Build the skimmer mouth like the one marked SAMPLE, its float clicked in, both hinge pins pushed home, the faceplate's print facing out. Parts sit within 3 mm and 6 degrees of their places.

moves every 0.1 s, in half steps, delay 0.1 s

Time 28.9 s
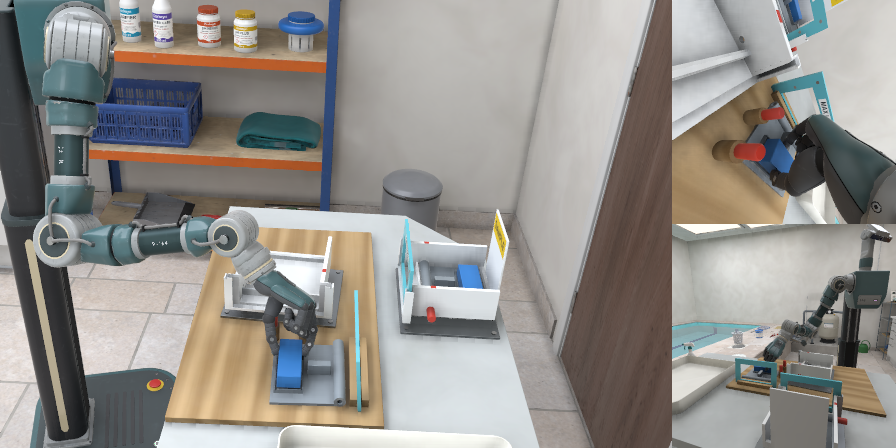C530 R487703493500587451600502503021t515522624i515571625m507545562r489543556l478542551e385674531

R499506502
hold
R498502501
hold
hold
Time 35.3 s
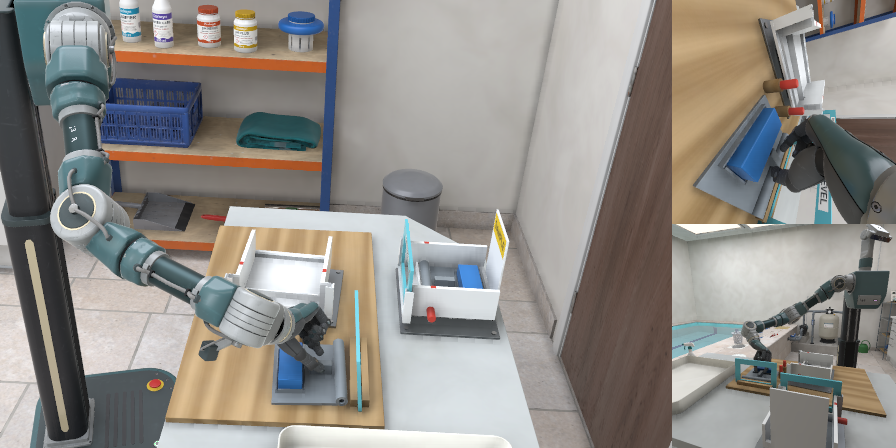C530 R499703487560580501498500600011t515528624i516565625m506543574r490540566l479539559e406647504

R497516503i500496500l500500501
Rt500505500i500494500l499500500
Rt500505500i500494500l500499500
Rt500505500i500495500l501500500
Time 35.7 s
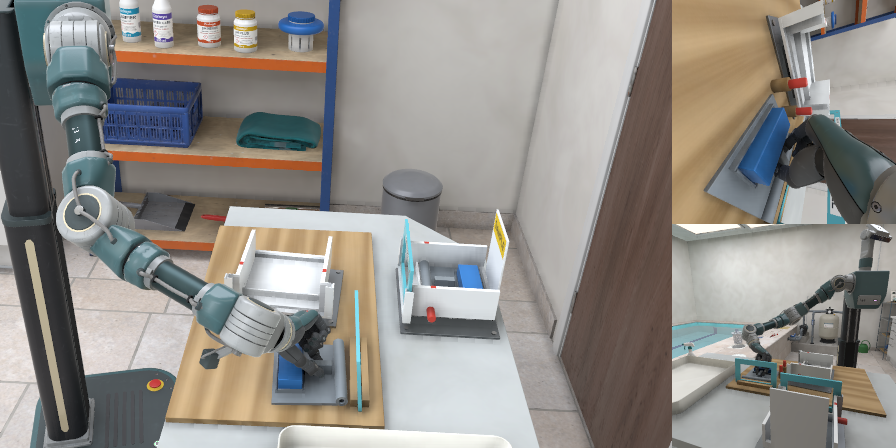C530 R499705487560580502498500600004t515533625i515560626m506543575r490540566l478539560e407648505

Rt500502499i500497499l501500500
R498498501t501506498i501493498m500500498r500500499l500501499
Rt501510496i502489496m500500497r500500497l500500497
Rt501512496i502488496m500500497l501500497
R497490503t501513496i502488496m500500497r500500497l501501497
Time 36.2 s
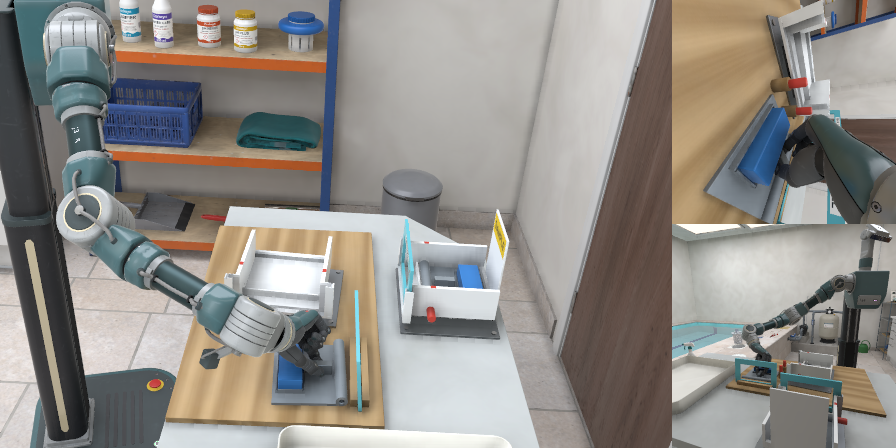C530 R499706487559580502498500600002t515534624i516558626m506544572r490540564l478539558e407648505

R497482503m500500497r500500497l501501497
R496466501m500500497
R496454501m500500497r500501497l500500498
R497452503
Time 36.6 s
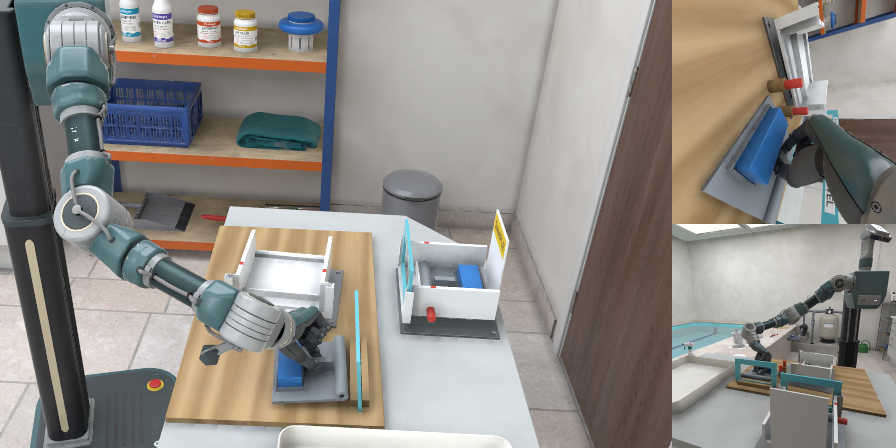C530 R499701487559580501498500600002t515535624i516559626m506544569r490540561l479540555e405646503

R497464503m500500497r500501497l500500498
R498478501
Rm500500497r500501498l500501498
hold
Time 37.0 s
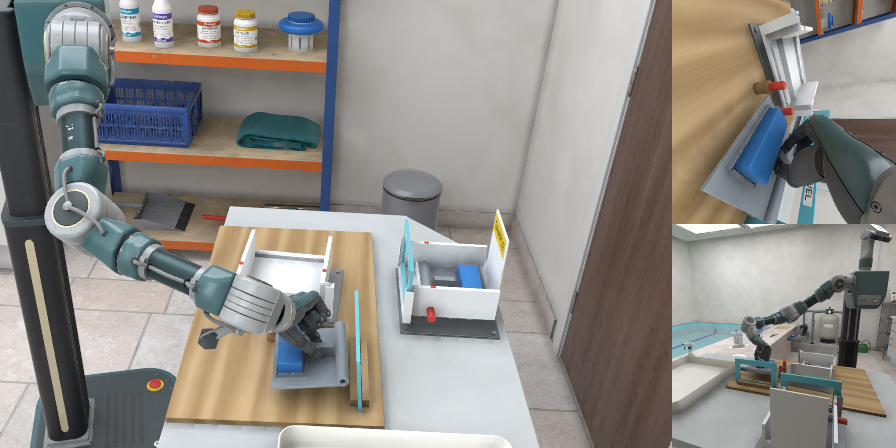C530 R499695487560580501498500600002t515535624i516559626m507544566r490541558l478540553e404645502

Rm500501497r500501499l500501499
R495496505
R495486505
R493470509498504499500
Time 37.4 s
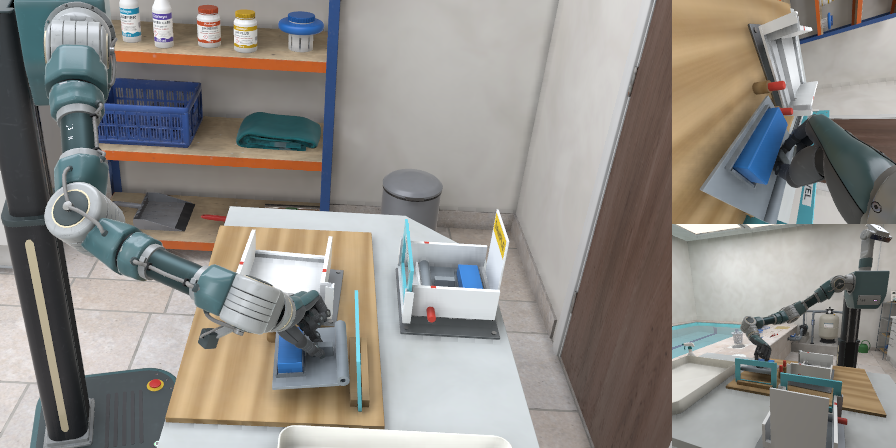C530 R499695487560580502498500600002t515535624i516559626m507545563r490542556l478541551e404645502

R494446513500510500500
R492430521499516502500e461484483
R489420530499524502500
R486424542499530502500
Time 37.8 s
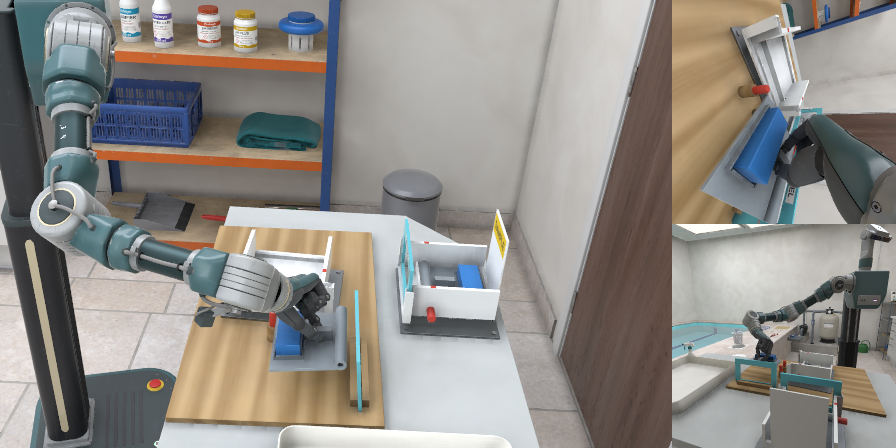C530 R498686489559581497504500600002t515535624i516559626m507545563r490542556l478541551e398643499

R483442553502538501500
R483464560504546501500
R484482564503550503500
R485490567501552502500
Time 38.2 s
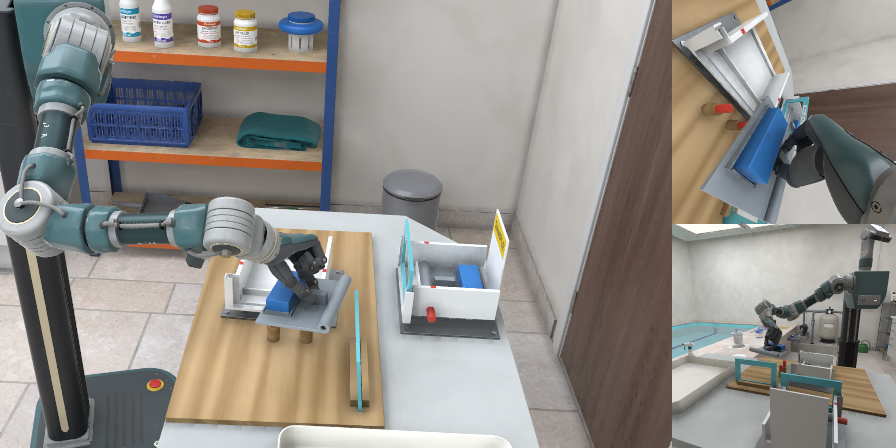C530 R495675499555581483530500595002t515535624i516559626m507545563r490542556l478541551e385644499

R485496568502552501500
R483500568504552501500
R485500568504552501500
R485500567504552501500
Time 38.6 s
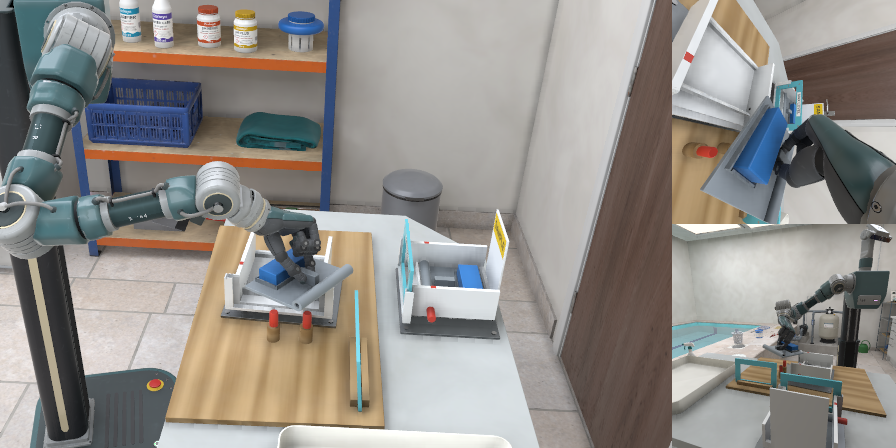C530 R492674512544583465562500578002t515535624i516559626m507545563r490542556l478541551e378648502

R486500565504552499500e517560551
R486502565504552501500e529564558
R486500565504552501500
R488500565502552501500
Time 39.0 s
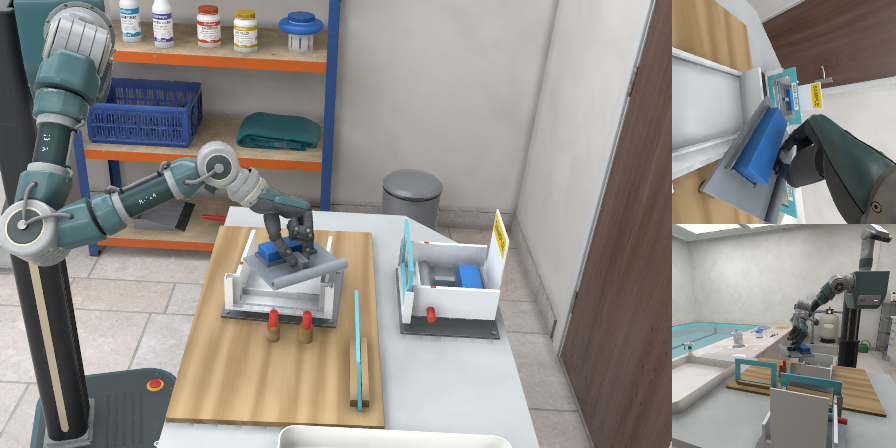C530 R488674526526584453589499546002t515535624i516559626m507545563r490542556l478541551e383663515

R486500563502552499500
R487502561502552499500
R486506556502548499500
R488510549502540501500
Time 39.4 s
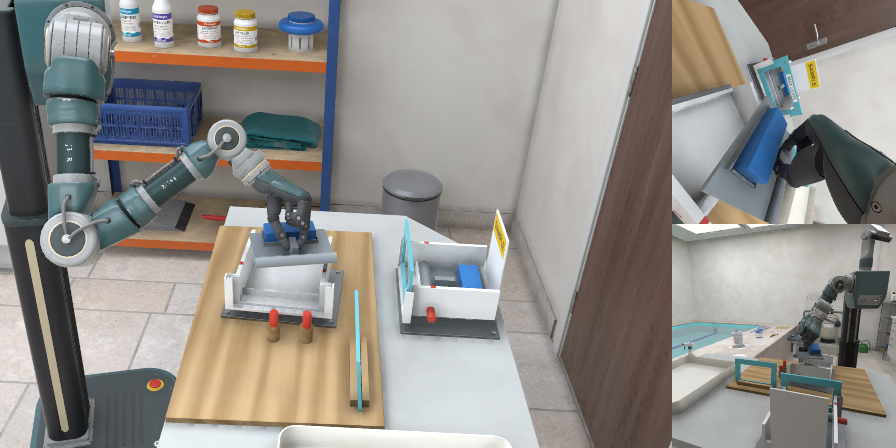C530 R485675537511585448599497516002t515535624i516559626m507545563r490542556l478541551e391671526

R492516535502528501500
R493520523502518501500
R495520511500510500500
R496514505
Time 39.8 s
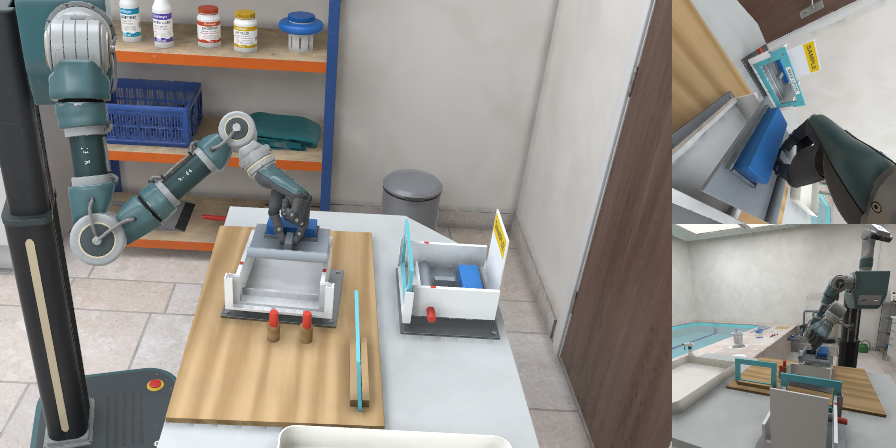C530 R483679545498586448600497492002t515535624i516559626m507545563r490542556l478541551e396676537

R498508501
hold
hold
hold
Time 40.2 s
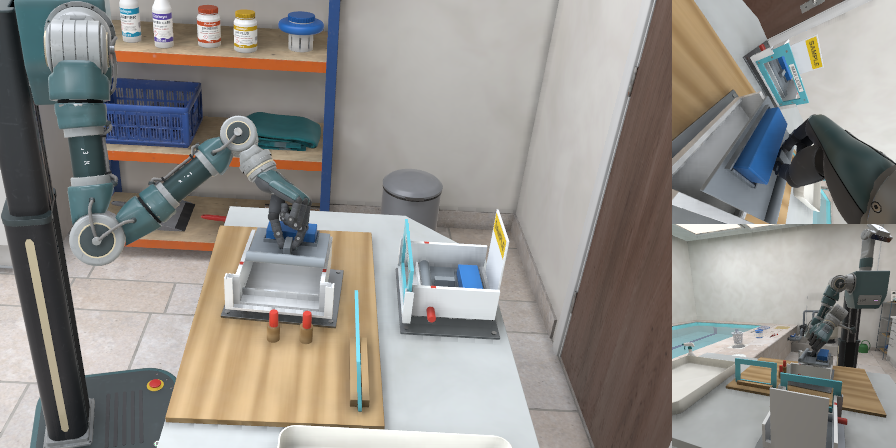C530 R483681545498585448600497492002t515535624i516559626m507545563r490542556l478541551e396676537

R496498501500500494500
R493502502499500489500
R491506502499500483500
R489508501499500481500
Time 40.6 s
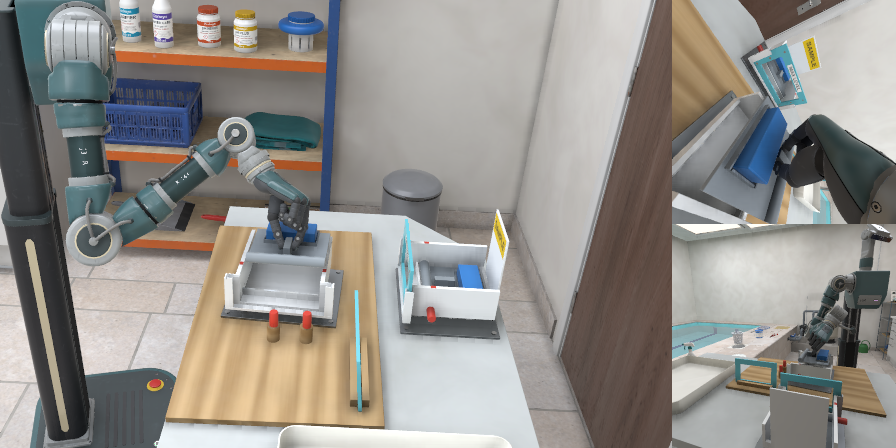C530 R483681545501585448599494492002t515535624i516559626m507545563r490542556l478541551e393676537

R487506501500500485500
R487504503500500492500
R491504504499500502500
R495506503501500511500
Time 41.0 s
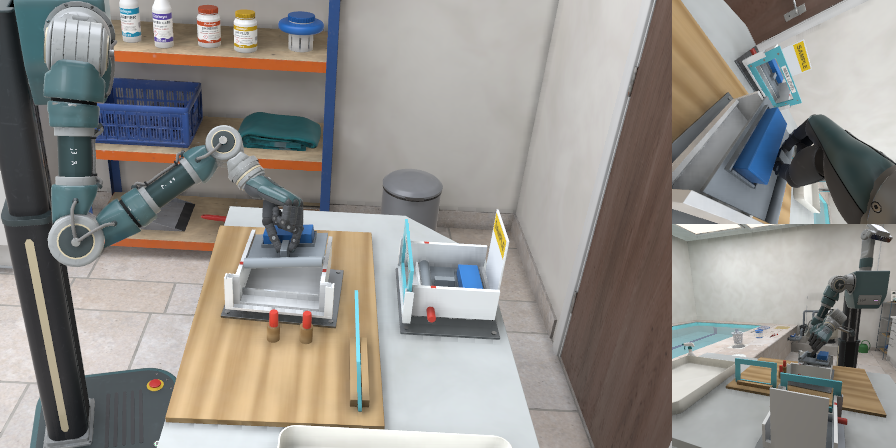C530 R481683545510585448598484492002t515535624i516559626m507545563r490542556l478541551e386676536

R499510502501500517500t502511497r500501499
R502514501499500518500
R504526501496500513500
R502538501492500508500
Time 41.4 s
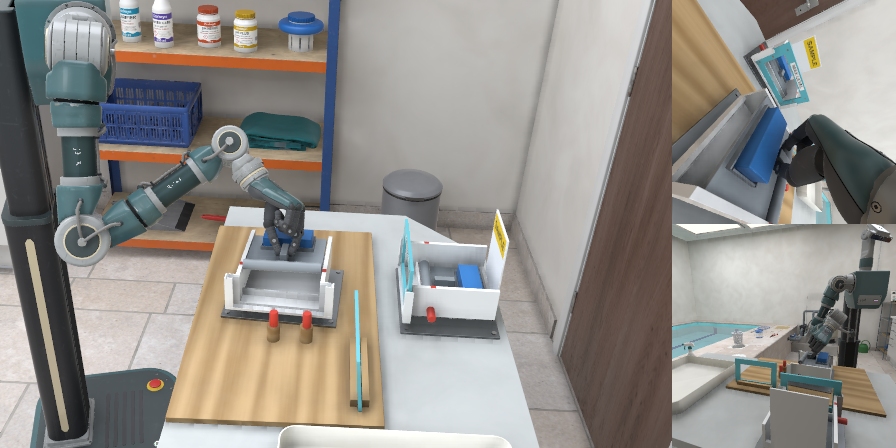C530 R481685545501585448599493492002t515535624i516559626m507545563r490543556l478541551e389677537

R500542500491500504500
R499538502494500500500
R499526504496500499500
R498518506
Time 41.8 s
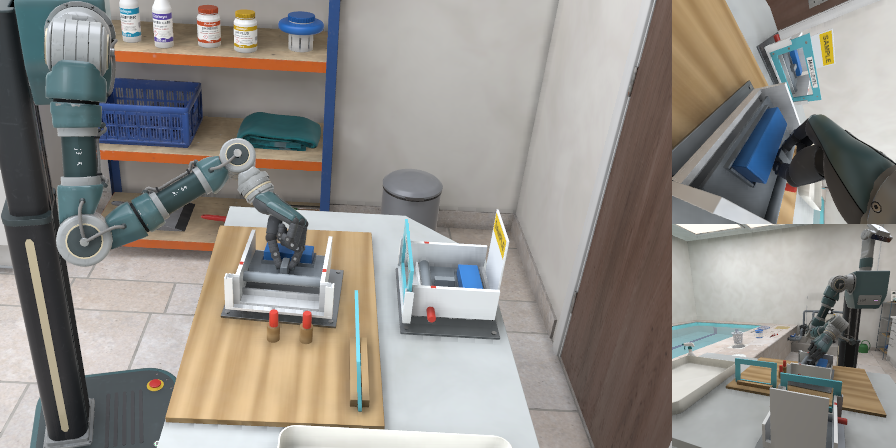C530 R482693545498582443600497492002t516535624i516559626m507545563r490543556l478541551e389677538

R498510506504500499500
R499508504509500498500
R499506502509500498500
R498506499509500498500
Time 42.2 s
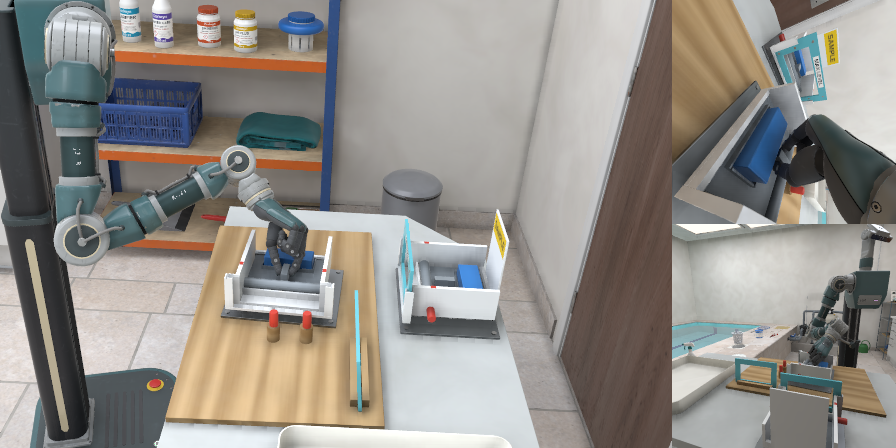C530 R482697546498584446600496492002t516535625i516559626m507545563r490543556l478541551e387677539

hold
hold
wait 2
R498500501
R498502501
